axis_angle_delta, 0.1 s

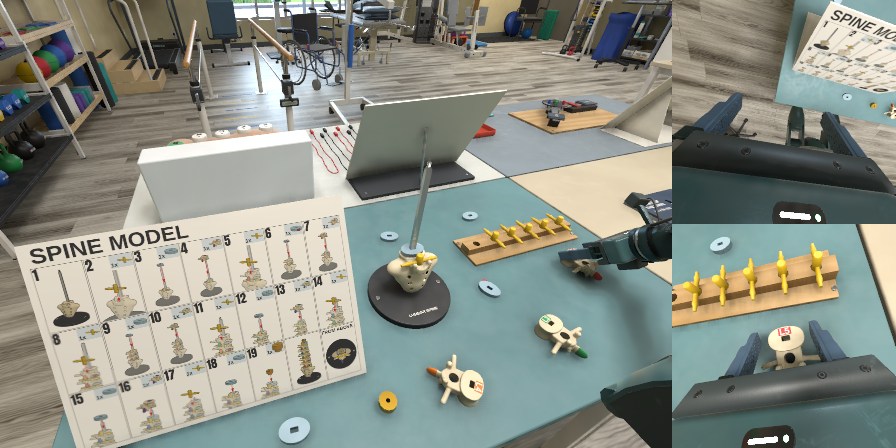R 441 -712 37, 68 4 -73, 6 -100 0, 68. L 361 298 380, 0 0 -100, 0 -100 0, 110. Base. Head -18 38. Camera 111 -27 525, 75 -24 -62, -31 -95 0

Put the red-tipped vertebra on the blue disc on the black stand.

right position: 0.0 -0.1 -1.1; rotation: -0.26 0.00 -0.96 0.4; gripper: 5.9
left position: 0.0 0.0 0.0
base: 0.0 0.0 0.0
